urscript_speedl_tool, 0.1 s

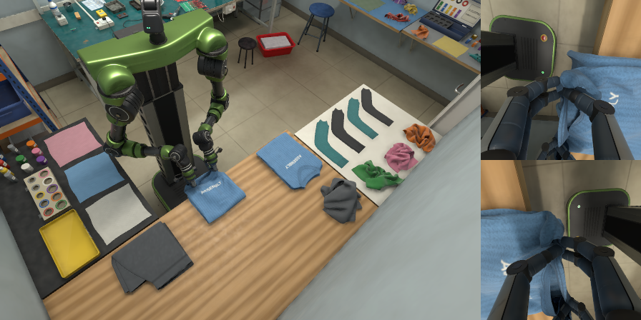R -193 1343 688, 0 100 0, -66 0 75, 0, tips 0 -6 142, 12 8 144, -12 7 144. L -82 1342 793, 1 100 -1, 66 -1 -75, 0, tips 0 6 142, 12 -9 145, -12 -7 144. Base. Camera 2160, 6 84 54, 100 -7 0

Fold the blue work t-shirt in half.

speedl(in_tool([-0.002, 0.015, 0.015, 0.00, 0.00, 0.00]), a=5) # right
rq_move(255) # right
set_thumb([0.000, 0.000, 0.000]) # right
set_index([0.000, 0.000, 0.000]) # right
set_middle([0.000, 0.000, 0.000]) # right
speedl(in_tool([0.000, -0.019, 0.017, 0.00, 0.00, 0.00]), a=5) # left
rq_move(255) # left
set_thumb([0.000, 0.000, 0.000]) # left
set_index([0.000, 0.000, 0.000]) # left
set_middle([0.000, 0.000, 0.000]) # left
set_base([0.000, 0.000, 0.00])
